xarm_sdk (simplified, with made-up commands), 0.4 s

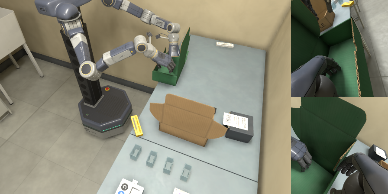R 620 -129 1016, 1 28 -96, 97 23 8, 45, tips 15 17 124, 21 76 125, 4 77 125, -12 77 122, -28 79 109. L 608 45 898, 0 1 -100, -46 89 1, 69, tips 15 -4 124, 21 -89 126, 4 -88 125, -12 -90 122, -28 -91 109. Base. Camera 880 -1022 1783, -26 61 -74, 92 40 0
right.set_servo_cartesian([620.4, -129.1, 1016.3, 175.2, -15.5, 104.5])
right.set_gripper_position(398)
right.move_thumb(14.7, 16.5, 124.3)
right.move_index(20.7, 75.5, 125.3)
right.move_middle(3.7, 77.3, 125.1)
right.move_ring(-12.1, 77.4, 121.6)
right.move_little(-27.7, 79.5, 108.9)
left.set_servo_cartesian([607.6, 44.5, 897.5, 179.3, 0.0, -152.9])
left.set_gripper_position(612)
left.move_thumb(15.0, -4.5, 124.4)
left.move_index(20.8, -88.8, 125.5)
left.move_middle(3.9, -88.5, 124.9)
left.move_ring(-12.3, -90.0, 121.8)
left.move_little(-27.7, -91.3, 108.5)
base.move(0.0, 0.0, 0.0)

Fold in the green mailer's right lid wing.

right.set_servo_cartesian([651.5, -87.1, 1023.8, 159.1, -3.0, 97.8])
right.set_gripper_position(393)
right.move_thumb(14.0, 15.9, 124.5)
right.move_index(22.3, 75.1, 125.5)
right.move_middle(3.8, 76.7, 125.0)
right.move_ring(-12.0, 77.5, 121.6)
right.move_little(-27.9, 79.6, 108.9)
left.set_servo_cartesian([606.7, 45.7, 876.3, 175.6, -0.4, -152.6])
left.set_gripper_position(716)
left.move_thumb(15.1, -4.3, 124.4)
left.move_index(20.9, -97.3, 124.6)
left.move_middle(1.9, -102.6, 126.8)
left.move_ring(-12.4, -89.4, 121.8)
left.move_little(-27.7, -91.3, 108.6)
